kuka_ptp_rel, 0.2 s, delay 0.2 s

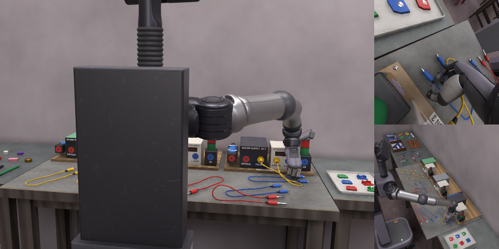R joints 99 46 43 46 121 79 -17, 532 -435 8, 40 6 -91, -90 -12 -41, 7, tips 15 25 90, 15 53 92, 6 36 62, -9 34 55. Torso joints 707. Base. Camera -902 -234 469, 97 14 -19, 14 -99 1

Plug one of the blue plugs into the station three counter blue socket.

PTP_REL {A1 0.12, A2 0.08, A3 -0.04, A4 0.18, A5 -0.05, A6 -0.01, A7 0.07}
GRIP(7.7)
SET_index({index_x -0.9, index_y 1.0, index_z -0.7})
